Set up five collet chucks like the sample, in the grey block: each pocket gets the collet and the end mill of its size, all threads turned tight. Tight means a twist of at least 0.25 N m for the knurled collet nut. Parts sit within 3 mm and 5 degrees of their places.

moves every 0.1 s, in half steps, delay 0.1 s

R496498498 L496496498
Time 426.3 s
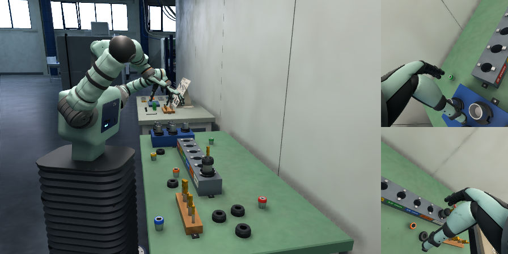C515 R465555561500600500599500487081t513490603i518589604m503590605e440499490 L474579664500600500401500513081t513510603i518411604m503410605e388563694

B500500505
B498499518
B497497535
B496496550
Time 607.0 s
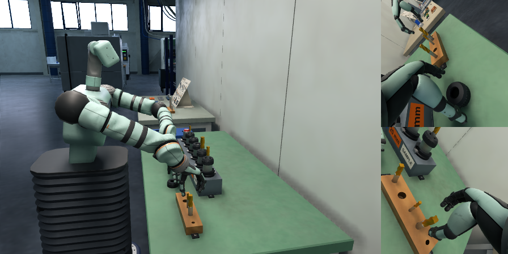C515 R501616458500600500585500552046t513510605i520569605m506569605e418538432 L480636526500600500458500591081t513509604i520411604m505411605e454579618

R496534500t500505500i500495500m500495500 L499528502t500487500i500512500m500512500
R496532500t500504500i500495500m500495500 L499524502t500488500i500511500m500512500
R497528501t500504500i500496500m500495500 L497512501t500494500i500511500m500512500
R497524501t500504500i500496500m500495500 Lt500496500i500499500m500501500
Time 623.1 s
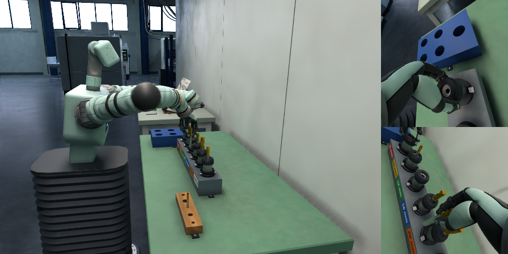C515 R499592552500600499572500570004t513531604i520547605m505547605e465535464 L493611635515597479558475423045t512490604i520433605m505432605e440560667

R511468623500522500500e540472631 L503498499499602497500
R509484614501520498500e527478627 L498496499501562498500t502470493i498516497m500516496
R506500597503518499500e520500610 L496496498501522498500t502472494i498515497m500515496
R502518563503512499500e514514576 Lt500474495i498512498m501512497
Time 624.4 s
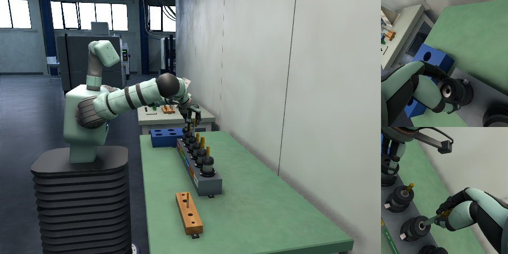C515 R503591588500600500585500552004t513531604i520547605m505547605e476531503 L493611635499597475493475403045t512491605i520434605m505433605e435572670

hold
hold
hold
R499506497 Lt500475495m500512497
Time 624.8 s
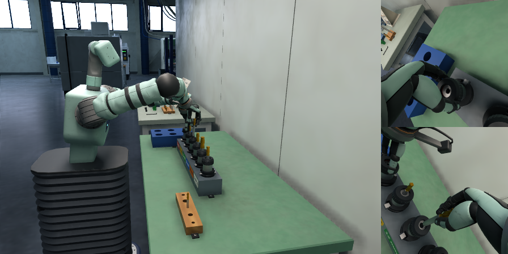C515 R503591588500600500585500552004t512531604i520547605m505548605e476531502 L493611635499597475493475403045t512491605i521434605m505433605e435572670

R500514496
R499518497 L498496499
R498518499
R498514499
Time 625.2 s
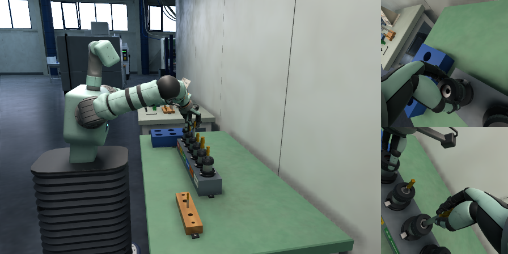C515 R503595588500600500585500552004t512531604i520547605m505548605e477533502 L493611635499597475494475403045t512491605i521434605m505433605e435572670

R498510499
hold
R497500496
hold
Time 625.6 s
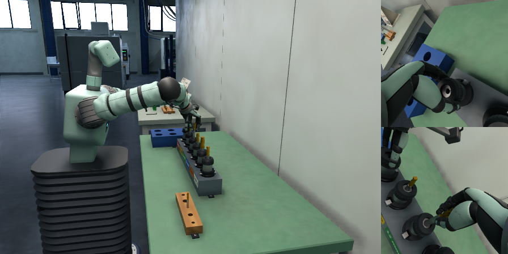C515 R503597588500600500585500552004t512531604i520547605m505548605e478535503 L493611635499597475493475403045t512491605i521434605m505433605e435572670

R498496499
R498498499
R495508497
R492518498 Lt501476495i498512498
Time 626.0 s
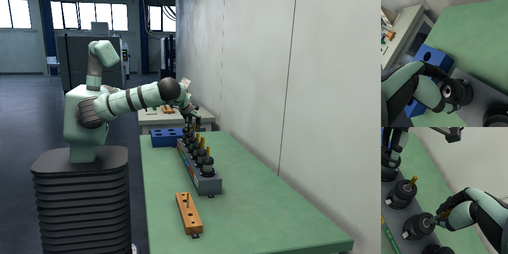C515 R503598588500600500585500552004t512531604i520547605m505548605e478535503 L493611635499597475493475403045t512491605i521434605m505433605e435572670

R494524499
R496528498
R496522498
R496514498
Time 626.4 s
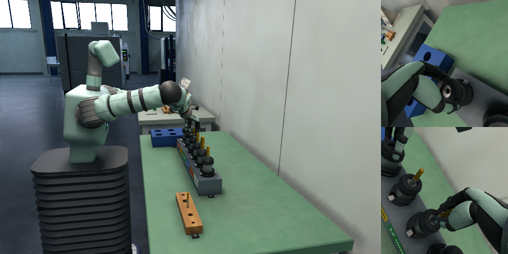C515 R503604588500600500585500552004t512531604i520547605m505548605e479539503 L493611635499597475493475403045t512491604i520434605m505433605e435572670

hold
R498500499 Lt501477496m501511497
Li498511498
hold
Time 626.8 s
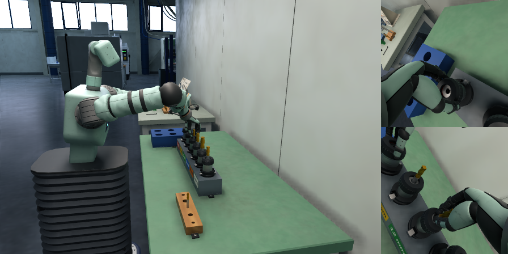C515 R503606588500600500585500552004t512531604i520547605m505548605e479540503 L493611635499597475493475403045t512491604i520434605m506433605e435572670

Rt500508498i499496499m500495498 Lt501483498i498509499m500508499
Rt500503499i500499499m500498499 L496496498497496501500t500494500i500503500m500503500
R496496498t500499500i500501500m500501500 L496496498497490501500t500501500i500499500m500499500
R496494498t500499500i500502500m500502500 L496496498500466500500t500501500i500499500m500499500
R499488497t500499500i500502500m500502500 L495496497500440500500t500501500i500498500m500498500
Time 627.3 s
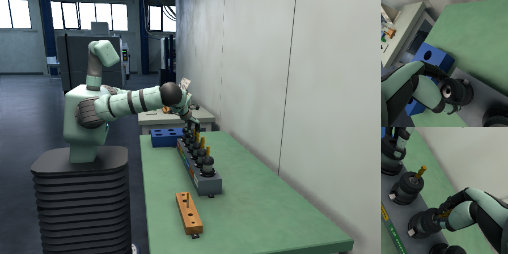C515 R503606588500600500585500552006t512529605i520547605m505548605e479540503 L493611635499597474497474403047t512493604i521433605m506432605e435571670

R499474497t500498500i500502500m500503500 L494496495500416500500t500502500i500498500m500498500
R498462495500496500500t500495500i500505500m500505500 L495496496500398500500t501504500i500494500m500495500
R503454477506476505500t501490500i500511500m500510500 L495494497500392500500t501504500i499492500m500492500
R509452455513456511500t501485500i500516500m500514500 L494494495500392500500m500495500
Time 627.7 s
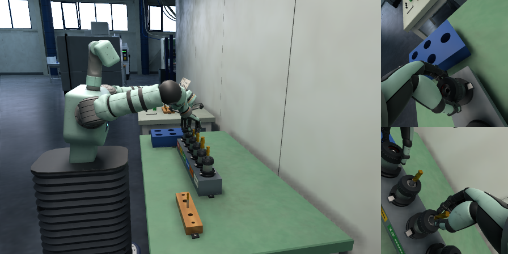C515 R503601587500600500585500553012t512527605i520550605m505552605e478537502 L493612635514597479553474419053t512495604i521429605m506429605e439560667

R514458440514442516500t501483500i500518500m500517500 L495494491500392500500t500501500i499498500
R519466434517434520500t500483500i500517501m500517500 L497496492500392500500
R521474435515430523500i500511500 L497498496500394500500t500499500
R518484440513432524500 L499496497500394500500
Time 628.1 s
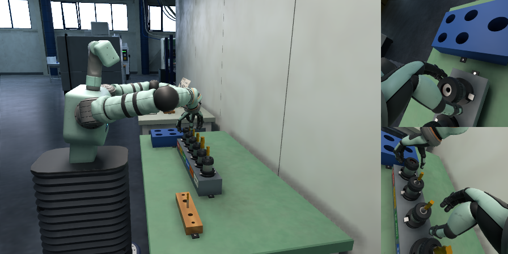C515 R505592576487599507556501583049t513509605i520571606m505571606e476542483 L493611634526597497596474486061t512498604i520424605m506424605e441553665

R515510452510442520500 L499496497498392499500
R510540462505456516500i500501500 L499498497498392499500
R503562479502474510500 L498498499498394499500
R499570493 L499498497498394499500
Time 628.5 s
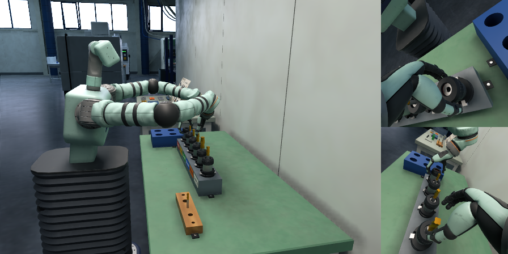C515 R509595565470595505516500599061t512502605i520576605m505576605e477555481 L493611634520596517574474561060t512497604i520424605m506424605e438551668

R496560498 L501496498498392499500
R496544498 L501496498498392499500e472482524
R498530499 L502496501500394500500
R498520499 L502496501500394500500
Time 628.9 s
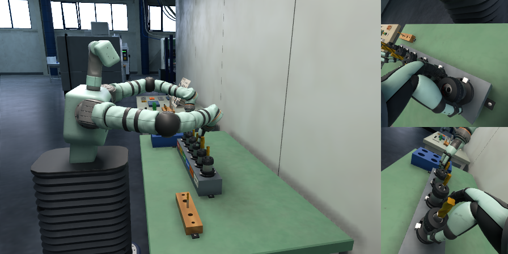C515 R509609564468595504512500599062t512502605i520577605m505576605e478563481 L493611634501597526504474596060t512497604i520424605m506424605e431548674

R498510499 L502498501499392497500
L499498502499394497500e483456503
L499496502498394499500
L499496502500392500500
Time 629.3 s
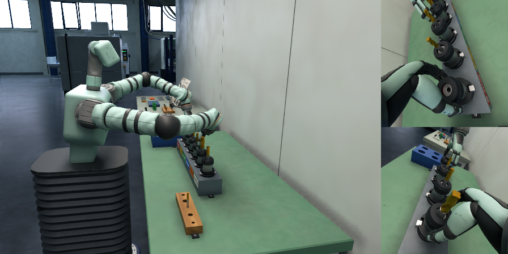C515 R509612564468595503512500599062t512502605i520577605m505576605e477565482 L493611634482597518432474568060t512497604i520424605m506424605e426540677

L499496502500392500500
L499496502501392498500
L496498503500392500500
L496496503502392501500
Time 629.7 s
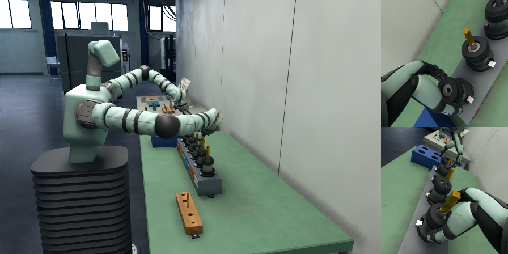C515 R509612564468595503512500599062t512502605i520577605m505576605e477565482 L494611634474597498403474496060t512497604i520424605m506424605e426531673

L496496503502392501500
L495496502503400499500e534470443
L496496500503438499500
L496496500502478501500
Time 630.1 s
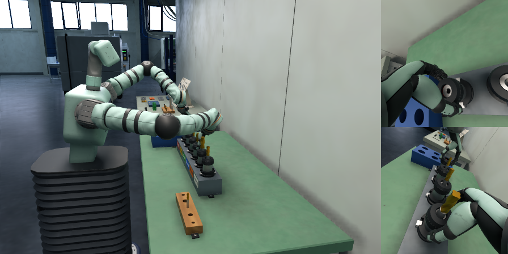C515 R509612564468595503512500599062t512502605i520577605m505576605e477565482 L493611635484597480436474427060t512497604i520424605m506424605e432523663

L496498500
hold
hold
L498498499
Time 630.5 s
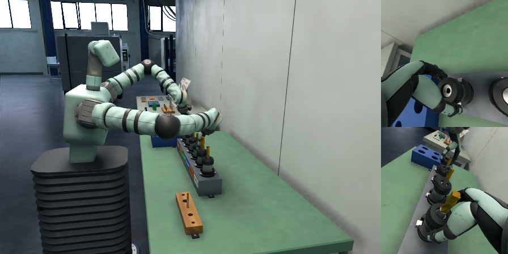C515 R509612564468595503512500599062t512502605i520577605m505576605e477565482 L493611635486597479444474421060t512497604i520424605m506424605e433522661

L499498497
hold
hold
hold
